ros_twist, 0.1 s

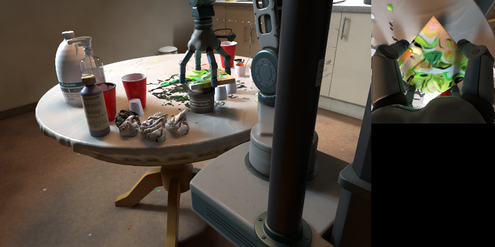R 496 -171 129, -1 0 -100, 38 93 0, 146, tips 0 -82 157, 83 0 158, 0 83 157, -83 0 158. Camera -255 487 446, 72 -53 -45, -62 -78 -7

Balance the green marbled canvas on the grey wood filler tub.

twist: {linear: {x: 0.034, y: 0.024, z: -0.031}, angular: {x: 0.00, y: 0.00, z: 0.00}}
gripper: {position: 0.131}
thumb: {thumb_x: 0.000, thumb_y: 0.000, thumb_z: 0.000}
index: {index_x: 0.000, index_y: 0.000, index_z: 0.000}
middle: {middle_x: 0.000, middle_y: 0.000, middle_z: 0.000}
ring: {ring_x: 0.000, ring_y: 0.000, ring_z: 0.000}
